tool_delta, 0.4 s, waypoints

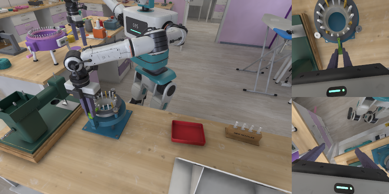R -447 382 1062, 0 100 0, 66 0 -75, 128. L -244 503 484, 0 100 0, 96 0 -28, 17. Base. Camera 685, 1 64 77, 100 -2 0

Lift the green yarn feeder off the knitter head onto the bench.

R501500500 L505519447500500500483 B500500500
